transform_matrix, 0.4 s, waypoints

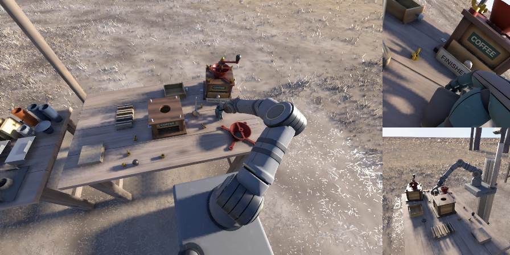R 584 -151 816, 4 19 -98, 98 -22 0, 81, tips 13 -8 104, 18 85 105, 4 86 105. Base. Head -11 54. Camera 11 144 1525, 57 -12 -81, -20 -98 0
matrix: 0.215 0.976 0.041 0.584 0.957 -0.219 0.191 -0.151 0.196 -0.002 -0.981 0.816; gripper: 0.081; thumb: 0.013 -0.008 0.104; index: 0.018 0.085 0.105; middle: 0.004 0.086 0.105
base: 0.000 0.000 0.000
head: -0.200 0.948

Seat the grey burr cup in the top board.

matrix: 0.213 0.976 0.039 0.584 0.958 -0.216 0.187 -0.151 0.191 -0.002 -0.982 0.816; gripper: 0.069; thumb: 0.013 -0.001 0.104; index: 0.018 0.079 0.105; middle: 0.004 0.080 0.105
head: -0.200 0.945
